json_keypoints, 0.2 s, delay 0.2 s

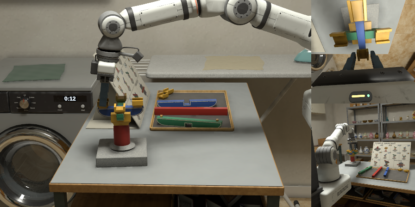R 807 206 186, 15 2 -99, -11 99 0, 41. Base. Camera 534 1645 648, 8 -95 -31, -100 -8 -2
{"arm": {"points": [788.9, 204.4, 304.3, 810.0, 175.8, 185.7, 803.4, 236.9, 185.7]}, "base": [0.0, 0.0, 0.000]}

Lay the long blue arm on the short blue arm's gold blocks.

{"arm": {"points": [785.1, 196.4, 335.8, 806.2, 167.9, 217.1, 799.6, 229.0, 217.2]}, "base": [0.2, 0.0, 0.000]}
